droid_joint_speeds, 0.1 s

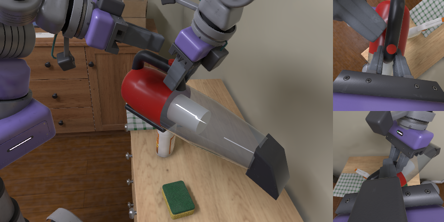R joints -80 35 -36 113 -40 -20 40, 396 271 470, 51 76 -39, 83 -56 0, 0. L joints 4 32 -3 71 -21 100 -5, 433 300 396, -42 3 -91, 7 100 0, 25. Torso joints 379. Camera 677 -99 676, -44 66 -61, 80 59 6

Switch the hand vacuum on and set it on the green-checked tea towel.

[-0.02, -0.01, -0.01, 0.01, 0.01, 0.00, -0.01, 1.00, 0.00, -0.01, 0.00, 0.02, 0.00, -0.01, 0.01, 1.00, 0.000]
